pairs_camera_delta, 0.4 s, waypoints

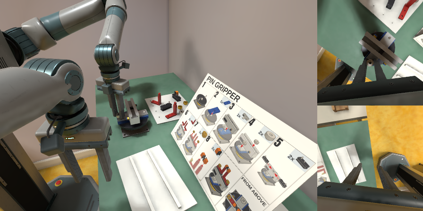R -163 174 421, 3 83 55, -100 4 -1, 64. L -174 38 739, 3 83 55, 90 21 -37, 25. Base. Camera 519, -3 -84 -55

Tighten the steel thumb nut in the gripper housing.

R: position x=+0 y=+0 z=+0 | L: position x=+0 y=-1 z=-1 rotation rx=+0.4 ry=+9.6 rz=+6.3 grip=-25 | base forward=+0 left=+0 turn_left=+0.0
